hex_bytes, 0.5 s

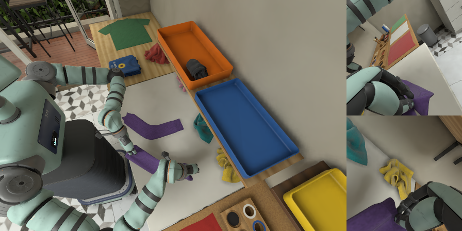R 82 760 151, 2 100 1, 98 -2 19, 0, tips 14 37 102, 18 48 105, 4 46 104. L -195 758 244, 1 100 -2, -69 3 72, 0, tips 13 -36 103, 19 -46 104, 4 -46 104. Base. Camera 1696, 1 86 51, 100 -1 0

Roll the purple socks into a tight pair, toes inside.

8157FE7FA800800800FFF8008008008008008008008008007F68127FD807803800FFF800800800800800800800800800737E0C69C
